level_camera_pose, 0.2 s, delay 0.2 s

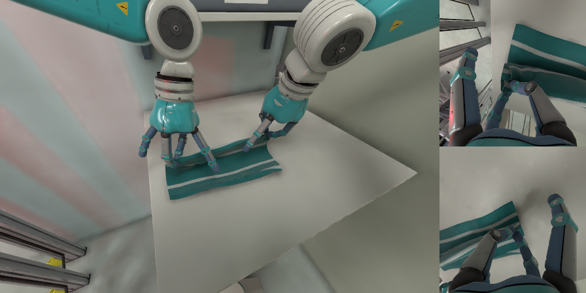R 123 221 305, -8 95 31, 67 28 -69, 0, tips 0 -4 124, 75 0 122, 0 8 123, -83 0 119. L -90 225 206, -13 97 -23, 19 25 95, 0, tips 0 2 122, 75 0 122, 0 -8 122, -85 0 118. Base. Head -6 42. Camera 297, 0 67 74, 100 0 0
R531555326492595531567528431000t500500500i500500500m500500500r500500500 L477556301487597477519525595000t500500500i500500500m500500500r500500500 B500500500 E500500

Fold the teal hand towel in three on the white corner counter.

R529564334499600509565507425000t500528477m500463466 L475565310499599488508512599000t500475479m500535468r499500500
